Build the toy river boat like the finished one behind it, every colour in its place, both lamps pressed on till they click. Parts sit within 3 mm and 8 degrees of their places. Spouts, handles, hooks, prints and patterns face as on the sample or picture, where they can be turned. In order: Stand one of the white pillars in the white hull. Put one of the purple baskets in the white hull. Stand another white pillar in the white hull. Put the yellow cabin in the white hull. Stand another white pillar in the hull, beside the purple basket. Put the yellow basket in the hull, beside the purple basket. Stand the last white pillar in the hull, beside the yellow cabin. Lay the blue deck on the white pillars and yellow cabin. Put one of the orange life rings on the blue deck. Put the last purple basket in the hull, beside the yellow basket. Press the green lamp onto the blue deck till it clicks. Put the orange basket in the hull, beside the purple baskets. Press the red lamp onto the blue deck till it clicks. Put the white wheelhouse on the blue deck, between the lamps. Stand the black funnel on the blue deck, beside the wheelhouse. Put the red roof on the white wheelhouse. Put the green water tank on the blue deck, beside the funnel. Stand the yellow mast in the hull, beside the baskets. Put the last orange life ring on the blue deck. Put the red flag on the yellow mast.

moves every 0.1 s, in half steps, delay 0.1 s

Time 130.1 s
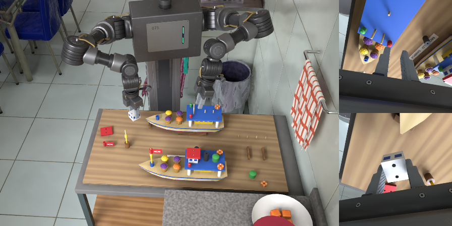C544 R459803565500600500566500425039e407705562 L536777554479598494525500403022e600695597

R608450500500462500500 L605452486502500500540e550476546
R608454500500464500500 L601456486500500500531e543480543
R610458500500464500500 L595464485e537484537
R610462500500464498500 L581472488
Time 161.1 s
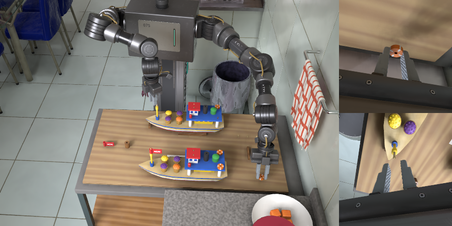C544 R476786565501600500549500413021e420696586 L596819481495592461599500487023e600736568

R406538449500526500507 L473480536502542500500e532472522
R408538451500526500500e444526498 L475482538502540502500e526472520
R408540451500526502500 L475480540500542502500
R410540451498526502500 L475480538500542502500
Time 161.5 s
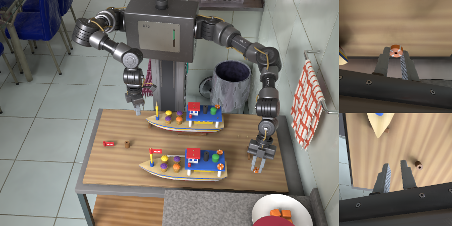C544 R455794553501600501531500405028e405702585 L590815489483592465590500456023e608729574

R408546451498526502500 L475484538500542500500
R410548451500524500500 L475484538500540500500
R410550453500524500500 L475482538500542500500
R414550454498524502500 L475482540502542500500
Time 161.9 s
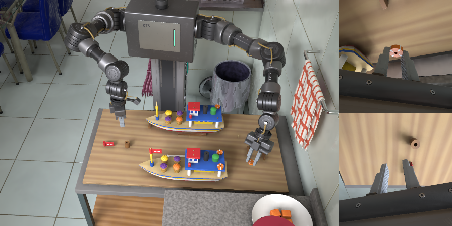C544 R437803543501600501514501401028e396711585 L586811497473592471574500432023e612726577

R423548458498524502500 L475482540502542500500e504492506
R435546465500520500500 L475484540502540500500
R450540474500516500500 L477484540500542502500
R469534482498512502500 L475484540500542502500
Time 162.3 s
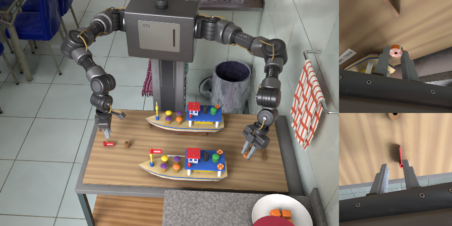C544 R422813535501600501499501400028e393719584 L580808505466592481551501414023e614724579

R483524491 L477484542502542500500
R496510496498502500500 L475484542502540500500e496492498
L477486542502540500500
L477486542500540500500
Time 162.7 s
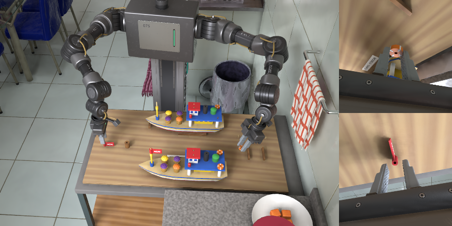C544 R419817533500600500494500400028e392721584 L576805513462592492524501403023e614722579

L477484540500542500500
L477486542500542500500
L477486542502542500500e494494494
L477486542502540500500
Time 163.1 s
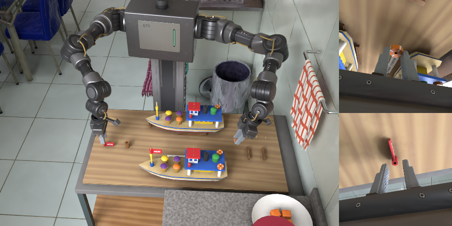C544 R419817533500600500494500400028e392721584 L572802520461592501499501400023e613720579

L479486540502540500500
L479486542500540500500
L479486542500542500500
L479488542500542500500
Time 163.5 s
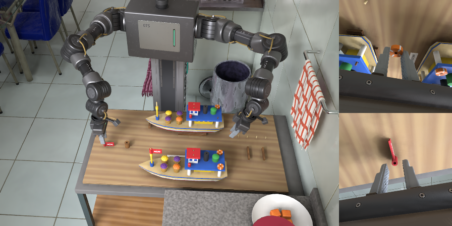C544 R419817533500600500495500400028e392721583 L567800529463592512471501404023e612718578

L479488540502542500500
L479488542502540500500
L479488542502542500500
L481488542500540500500
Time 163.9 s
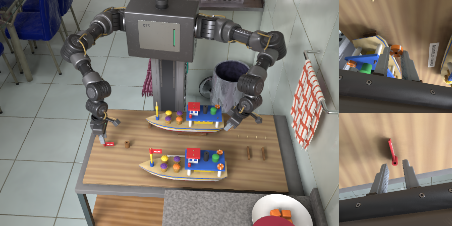C544 R419817533500600500495500400028e392721583 L563797538469592524442502419023e608713576

L479490542500540500500e479474494
L479490542500542500500
L481490542502542500500
L481492540502540500500
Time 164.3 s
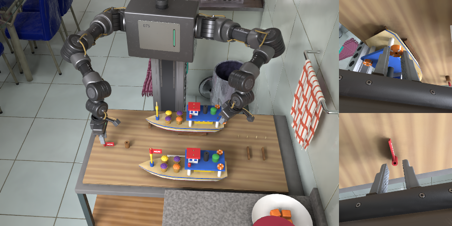C544 R419817533500600500495500400028e392721584 L559795546478592532421502439023e604708575

L483496537500538500500
L482498533500534500500
L488502525500528500500
L491506517500520500500
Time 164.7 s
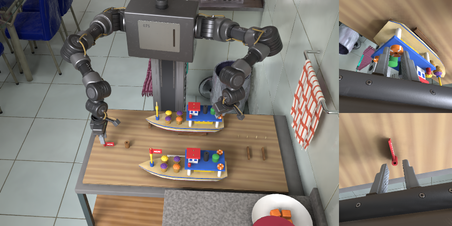C544 R419817533500600500495500400028e392721584 L555794554487592537408502461023e601706574

L495506508500512500500
L498504504
hold
L500500502500500500500
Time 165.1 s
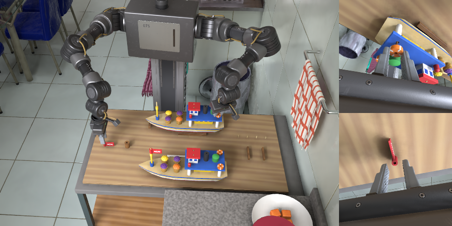C544 R419817533500600500495500400028e392721584 L554795555490592537405502468023e600706573

hold
hold
hold
R500514502 L500504498
R500526504e502510498 L502510498
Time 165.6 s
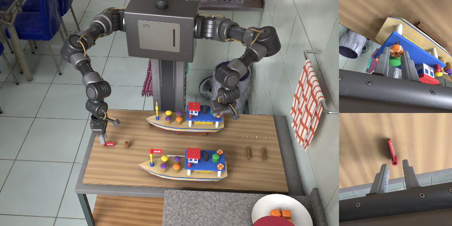C544 R419817533500600499495499400028e392722583 L554795555490592538405502468023e600706573

R498536504 L500512500
R498534500 L500510500
R500528500 L500506500
R500518500500500500472 L500506500
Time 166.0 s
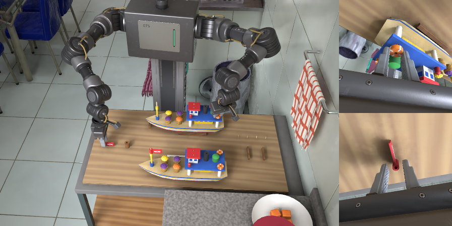C544 R419824534500600500495500400028e393725583 L554797555490592538405502468023e600708572

R500510502 L500508500
L500510500
R500500500 L500510500
L500508500
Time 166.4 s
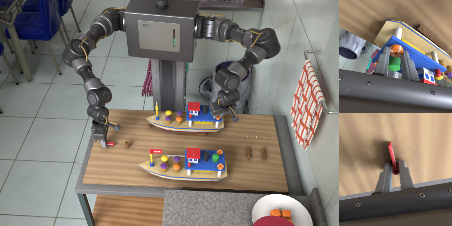C544 R419825534500600500495500400012e393726583 L554799555490592538405502468023e600709572

hold
hold
hold
L500500500500500500511
hold
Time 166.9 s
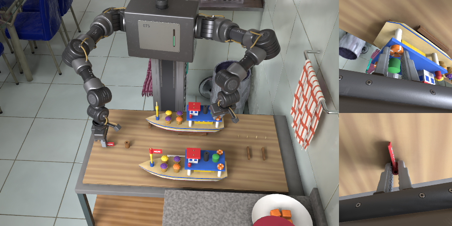C544 R419825534500600500495500400012e393726583 L554800555490592538405502468023e600709572

hold
hold
R500486500 L502488502
R502464500 L504468504
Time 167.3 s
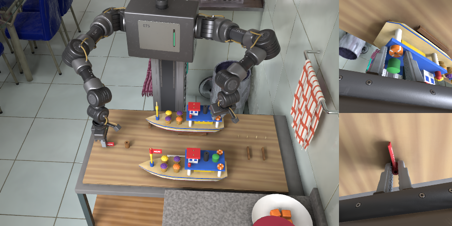C544 R419825534500600500495500400012e393726583 L554800555490592538405502468034e600709572

R513438507 L509442507
R532420520 L515418515
R552412530 L524402520e517438541
R571416539 L530398524e512422549
